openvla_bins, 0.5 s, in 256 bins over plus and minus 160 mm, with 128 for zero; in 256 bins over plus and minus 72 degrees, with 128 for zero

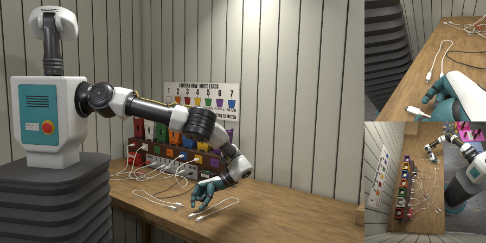R 58 321 1221, -43 83 -36, -74 -9 67, 11, tips 15 28 124, 15 66 125, 7 43 74, -10 40 66, -21 39 60. Base. Camera 530, 0 -99 -14

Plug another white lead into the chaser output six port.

122 139 126 128 130 128 31 128 128 128 128 128 128 128 128 128 128 128 128 128 128 128 128 128 128
